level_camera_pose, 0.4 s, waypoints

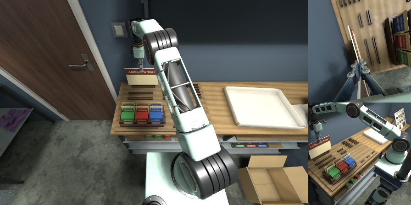R -90 553 679, 1 100 3, 0 3 -100, 2. Base. Head 0 55. Camera 1581, 0 82 57, 100 0 0
R477638420501600503500503400002 B500500500 E500500

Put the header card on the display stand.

R479634382501600501500501400000
